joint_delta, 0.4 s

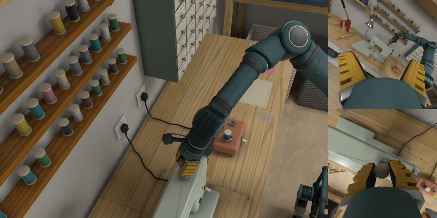R joints -73 -33 -102 95 112 -55 44, 371 -678 357, 21 -31 -93, -84 -55 0, 27. L joints 7 7 1 131 78 68 66, 432 67 506, 21 -98 -7, -88 -22 41, 87. Torso joints 193. Camera 839 -479 1172, -60 -31 -74, -39 92 -7

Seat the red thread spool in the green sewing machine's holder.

R484488485492482506507495 L500500500500500500500501
